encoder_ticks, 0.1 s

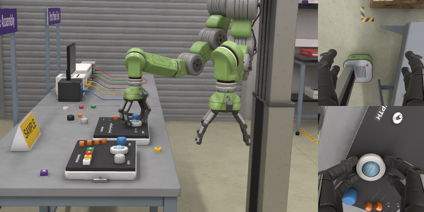R joints -38 22 19 63 133 130 140, 481 113 59, 0 0 -100, 86 51 0, 46, tips 19 -31 145, 18 31 146, -18 31 146, -18 -31 146. L joints 73 -9 69 49 127 140 -129, 213 616 127, 0 -1 -100, 100 -5 0, 126, tips 18 74 147, 18 -74 147, -18 -74 147, -18 74 147. Torso joints 810. Base. Camera 487 2004 518, -5 -98 -20, -100 5 2
1618,2297,2263,2761,3560,3527,3645,46,19,-31,145,18,31,146,-18,31,146,-18,-31,146,2875,1945,2832,2603,3488,3638,579,126,18,74,147,18,-74,147,-18,-74,147,-18,74,147,810,0,0,2048

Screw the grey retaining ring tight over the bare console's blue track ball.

1618,2291,2278,2748,3562,3522,3489,58,18,-38,146,18,36,146,-18,37,146,-18,-38,146,2875,1945,2832,2604,3488,3638,579,126,18,74,147,18,-74,147,-18,-74,147,-18,74,147,810,0,0,2048
